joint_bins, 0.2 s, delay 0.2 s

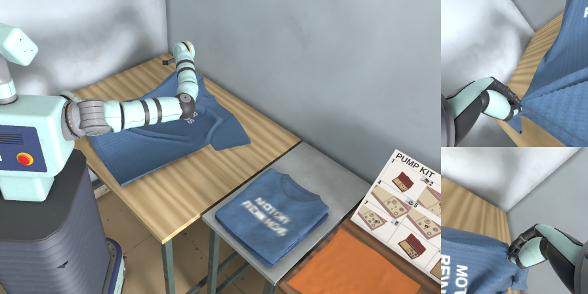R joints 45 74 -23 80 90 -66 22, 606 -465 195, 14 -3 -99, 98 11 14, 1, tips 12 35 103, 16 48 105, 2 49 105. L joints 35 -10 -56 111 42 -164 134, 366 -73 108, 16 3 -99, -97 -20 -16, 0, tips 13 -36 102, 16 -49 105, 3 -46 103. Torso joints 241. Base. Camera -887 -623 1174, 72 -2 -69, 2 -100 5

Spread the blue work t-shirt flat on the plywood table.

110 147 140 141 127 140 139 0 128 128 128 128 128 128 128 128 128 144 130 135 132 137 130 119 0 128 128 128 128 128 128 128 128 128 128 128 128 128
